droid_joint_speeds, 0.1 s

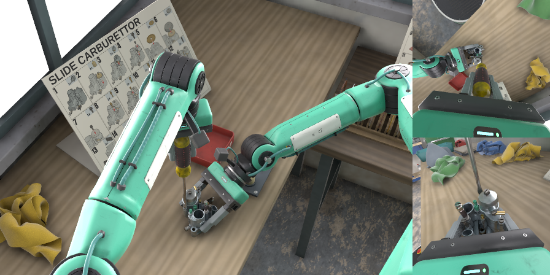R joints 73 52 -91 113 -80 20 -28, 561 -59 20, 26 85 -46, 96 -29 -1, 75. L joints 106 10 -81 82 102 -102 -144, 575 -45 256, 3 -2 -100, 62 78 0, 31. Torso joints 503. Base. Camera 139 433 1053, 40 -51 -76, -79 -61 -1

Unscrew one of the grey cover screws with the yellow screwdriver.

[0.00, 0.00, 0.00, 0.00, 0.00, 0.00, 0.00, 0.41, -0.01, 0.01, 0.00, 0.02, -0.01, 0.01, 0.00, 1.00, 0.000, 0.000, 0.000, 0.00]
